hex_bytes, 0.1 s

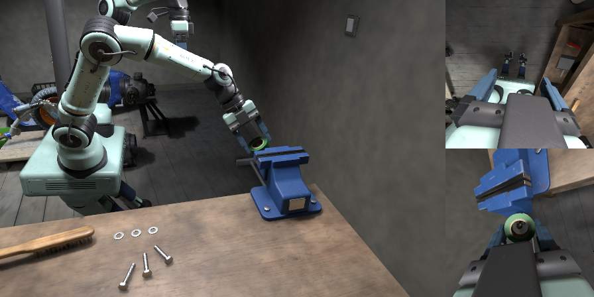R 109 406 724, 54 81 -22, -84 50 -20, 60. L -143 223 1001, 0 100 0, 23 0 -97, 94. Camera 522, 1 51 86, 100 -1 0

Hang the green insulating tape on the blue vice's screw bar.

7CD7F684B800800800760800800800800800800000
